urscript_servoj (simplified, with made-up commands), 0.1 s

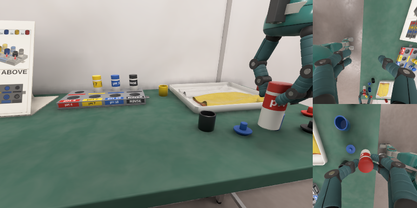R joints 97 90 -69 129 -81 85 62, 387 -266 934, 0 -1 -100, -100 0 0, 24, tips 0 -20 145, 12 21 146, -12 20 146. L joints 129 87 -66 114 -55 110 63, 369 248 1152, 0 1 -100, 100 -1 0, 64, tips 0 41 145, 12 -40 147, -12 -40 147. Torso joints 426. Base. Head -12 20. Camera 193 -19 1000, 92 -20 -34, -21 -98 0
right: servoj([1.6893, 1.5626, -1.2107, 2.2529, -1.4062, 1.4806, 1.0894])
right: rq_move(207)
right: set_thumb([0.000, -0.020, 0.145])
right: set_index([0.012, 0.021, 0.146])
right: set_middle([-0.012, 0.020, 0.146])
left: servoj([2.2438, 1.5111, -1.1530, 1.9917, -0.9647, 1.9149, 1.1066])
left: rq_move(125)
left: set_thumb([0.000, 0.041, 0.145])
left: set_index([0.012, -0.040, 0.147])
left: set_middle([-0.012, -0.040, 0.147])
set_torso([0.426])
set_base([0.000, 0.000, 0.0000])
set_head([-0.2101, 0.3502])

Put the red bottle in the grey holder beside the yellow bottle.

right: servoj([1.7880, 1.5022, -1.2197, 2.1334, -1.3469, 1.5524, 1.0504])
right: rq_move(237)
right: set_thumb([0.000, -0.010, 0.141])
right: set_index([0.012, 0.014, 0.144])
right: set_middle([-0.012, 0.012, 0.144])
left: servoj([2.2446, 1.5116, -1.1523, 1.9912, -0.9643, 1.9158, 1.1063])
left: rq_move(124)
left: set_index([0.012, -0.041, 0.147])
left: set_middle([-0.012, -0.041, 0.147])
